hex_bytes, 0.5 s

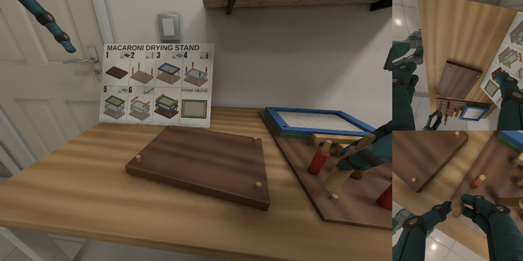R 236 141 167, -19 91 37, 89 0 46, 12, tips 0 -16 146, 12 13 147, -12 13 146. L -281 -10 292, 24 97 -1, 2 0 100, 126, tips 0 75 145, 12 -74 147, -12 -74 147. Base. Head 7 29. Camera 243, 0 48 87, 100 0 0

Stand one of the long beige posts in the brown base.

C8F59B9487FD7D07FDFFF800800800800800800800800800800800800800800800000800800800800800800800800800800800800800800
